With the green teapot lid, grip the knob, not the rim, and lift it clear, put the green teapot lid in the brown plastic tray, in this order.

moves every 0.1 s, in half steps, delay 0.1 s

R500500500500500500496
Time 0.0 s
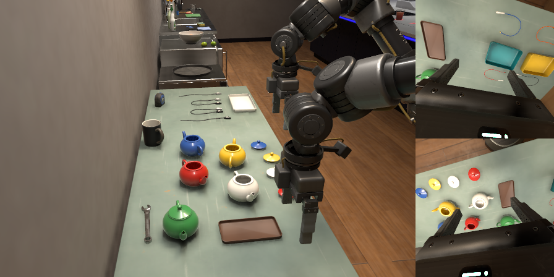C526 R547596477500600500508500400110e601516511 L538611386500600500508500400110e589520346

R502504507498498506500
R503512518494496513492e513530554
R508522530489494522500e528550588
R509530540487490529495e546562604
R507532544485488535500
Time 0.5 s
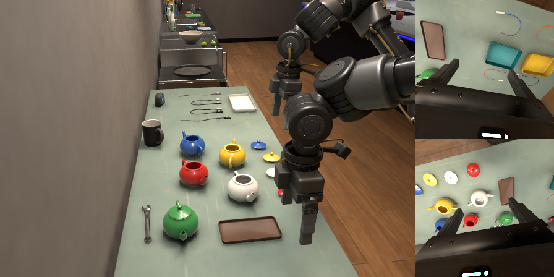C526 R547601482486599493513495401097e606524526 L537611386500600500508500400110e589520346

R507530540483488535496
R506528535483490537500
R503526530483490537496
R501528530485488535500
R502526528485488535495
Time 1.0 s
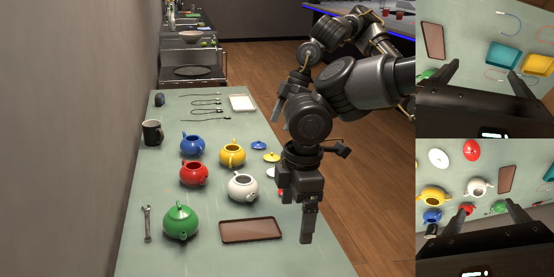C526 R548608492458587476526486404089e622549551 L538611386500600500508500400110e589520346

R499524523485488535500
R497520516485488535496
R494520513485488535500
R491520508484488537496
R487520502484488537500e524680489
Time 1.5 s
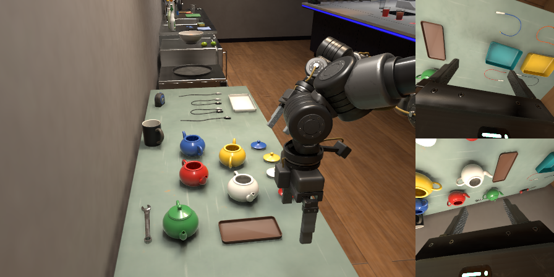C526 R547613496437566459542484411076e632594560 L538611386500600500508500400110e589520346

R482518497485488535496e522654475
R474518488488488534500
R462514474488488532496
R446514458492490525500
R428512442495494517495
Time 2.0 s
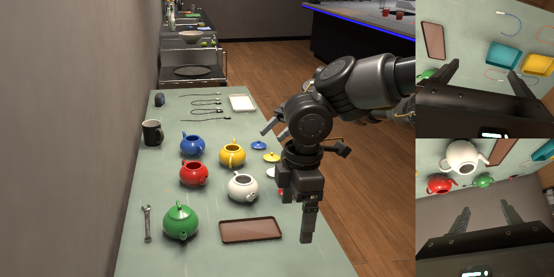C526 R539618491427541445555487417068e634623554 L538611386500600500508500400110e589520346

R421510436500498506500e423486491
R426508440506502495500e402476487
R433506446507504490496e389488472
R434508449511506485500e369502450
R432508448512508481500e360496436
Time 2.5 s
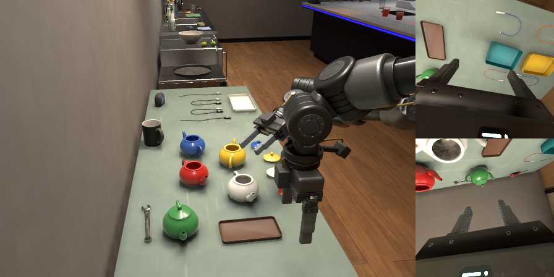C526 R521621476428546448554489416059e609621547 L538611386500600500508500400110e589520346

R428506447515508477496e358470430
R425508444516510474500e367440430
R425510444519512470495e375416428
R427512446521514467500e384398423
R429514451521514465496e401388422
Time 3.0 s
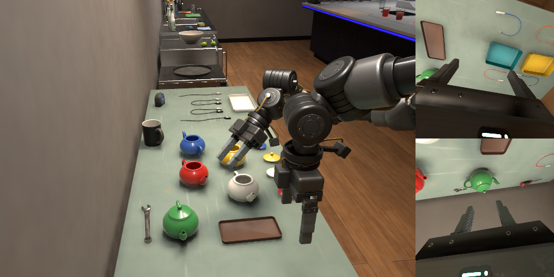C526 R502623461438569462544491411050e576606528 L538611386500600500508500400110e589520346

R430516456521514465500e414386413
R433518459521514467496e422390401
R434524461521514467500e430402380
R438528464519516466500e439414364
R445532468518514470500e453428360
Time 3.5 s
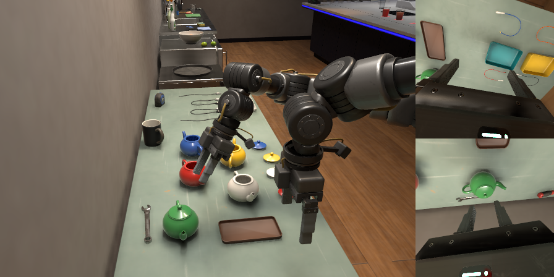C526 R485629451459589482532496405042e557580500 L538611386500600500508500400110e589520346

R451536475514512475500e464446357
R465534483509508484500e478474389
R476530490505506491500e490486424
R488522498e496498465
R496510501
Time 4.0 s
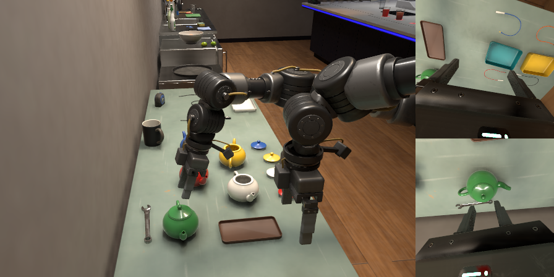C526 R477636446470595492525500403042e552572475 L538611386500600500508500400110e589520346

hold
hold
hold
hold
R498508499
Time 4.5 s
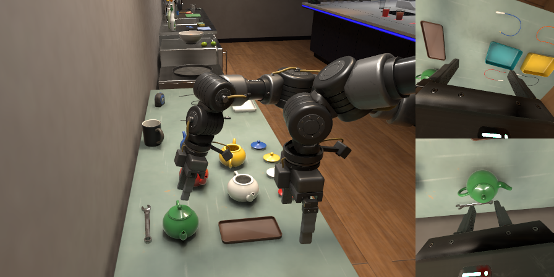C526 R477636446470595492525500403042e552573476 L538611386500600500508500400110e589520346

R494520500
R490532499e497514489
R488540498e497516489
R489538496
R490532497
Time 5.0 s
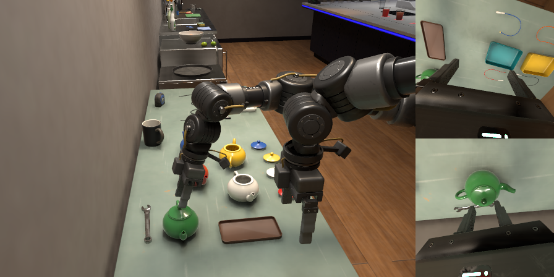C526 R474644446470595492525500403042e551576472 L538611386500600500508500400110e589520346

R492520498
R494512498
R498506499
hold
R502500501500498500500
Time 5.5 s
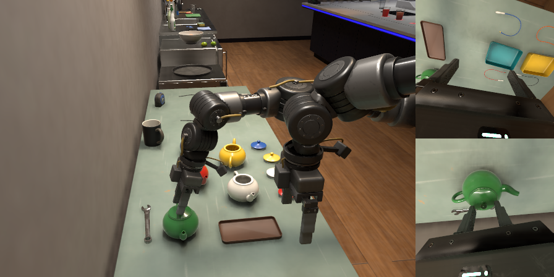C526 R473648446470595492525500403042e551578470 L538611386500600500508500400110e589520346

R500500500500498500460
R500500500500500500460
R500500500500500500460
R500500500500500500471
hold
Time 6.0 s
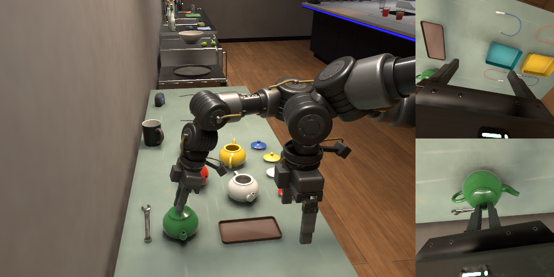C526 R473648446470595492526500403013e551578470 L538611386500600500508500400110e589520346

hold
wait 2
R502488501
R502472499
R504448499
R513434498e509446517
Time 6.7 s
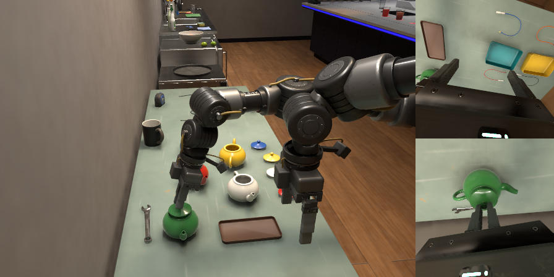C526 R473643446470595492526500403012e551575470 L537611386500600500508500400110e589520346

R538438499e514442557
R563452500e520448584
R582464500500500500500e526452592
R599480497e533452590
R612496495e537448578
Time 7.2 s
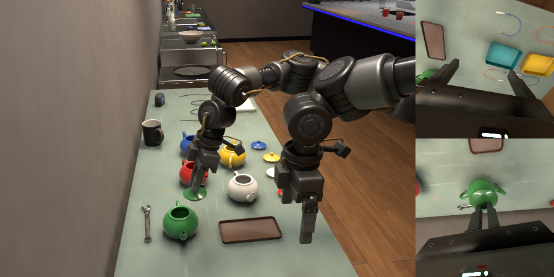C526 R489631446469595492526501403012e557562489 L538611386500600500508500400110e589520346

R617504494e536458567
R614514495e530478559
R610532496e519502548
R591556496e508522536
R566582497e495542522
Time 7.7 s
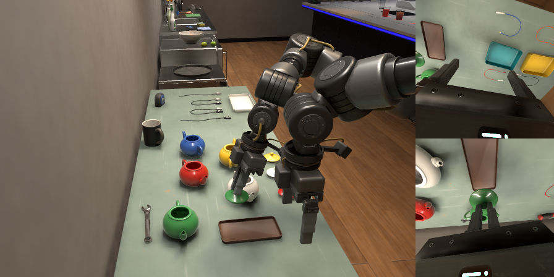C526 R517637445469595492526500403012e563558503 L538611386500600500508500400110e589520346

R539594497e487554509
R518588497e485560502
R505568497e489554503
R502546499
R500526500
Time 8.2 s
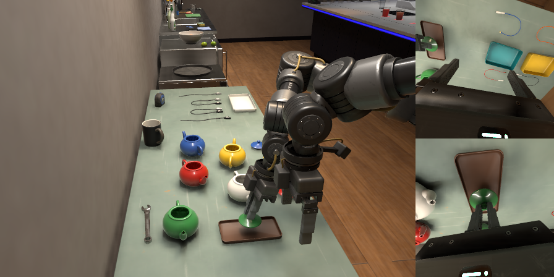C526 R522656444470595492526500403012e560571504 L537611386500600500508500400110e589520346

hold
hold
hold
hold
R502506501
R502514501
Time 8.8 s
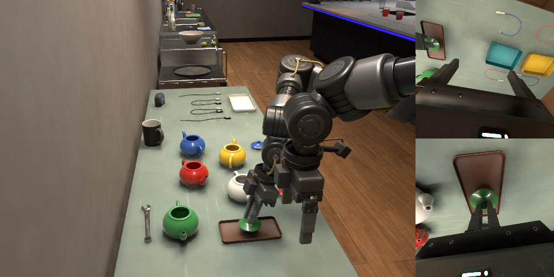C526 R522658445470595492526500403012e560572504 L538611386500600500508500400110e589520346

R500516500
R498514499
R501512498
hold
R500502500
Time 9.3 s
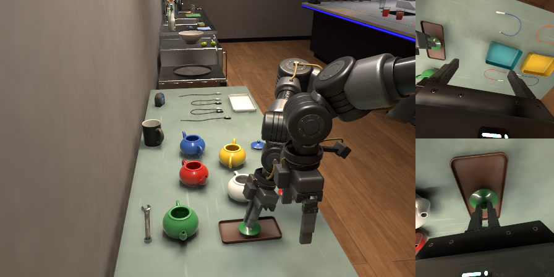C526 R522662444470595492526500403012e559575504 L538611386500600500508500400110e589520346

hold
hold
R500502500500500500538
hold
hold
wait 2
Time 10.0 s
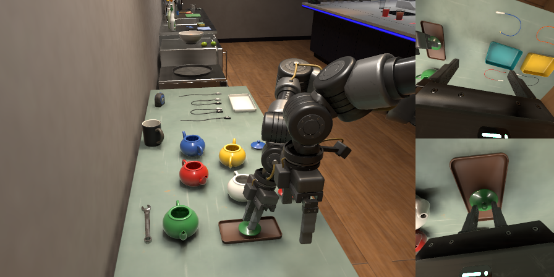C526 R522662445470595492526500403044e559575504 L538611386500600500508500400110e589520346

hold
R500496500
R500484500
R500468500
R500440500
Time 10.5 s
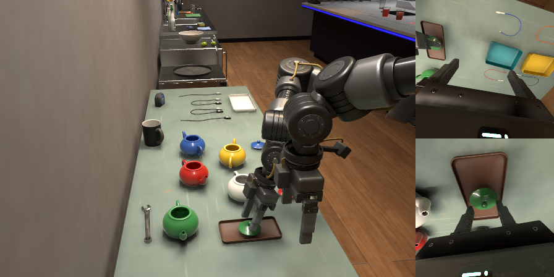C526 R522659445470595492526500403050e560573505 L537611386500600500508500400110e589520346

R502416501
R500402500e516434501
R500404500e518432497
R501426498e516440495
R501452498e514450494
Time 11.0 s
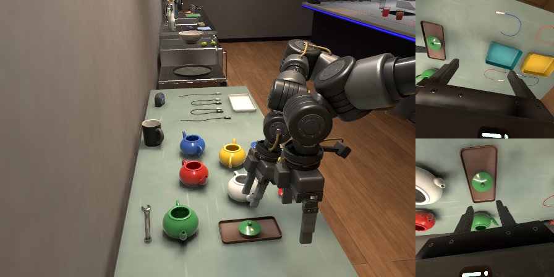C526 R522637444470595492526500403050e564558505 L538611386500600500508500400110e589520346

R500478500e508470494
hold
hold
hold
hold
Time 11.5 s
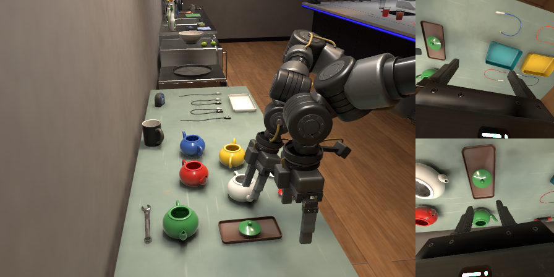C526 R522634445470595492526500403050e565554504 L538611386500600500508500400110e589520346

hold
hold
hold
hold
hold
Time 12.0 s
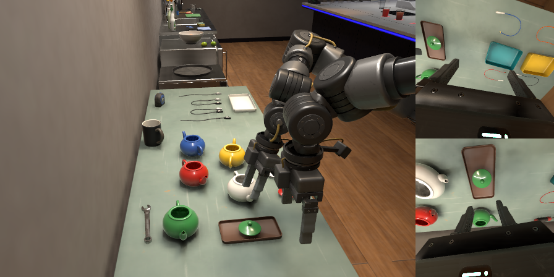C526 R522634445470595492526500403050e565554504 L538611386500600500508500400110e589520346

hold
hold
hold
hold
hold
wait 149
done
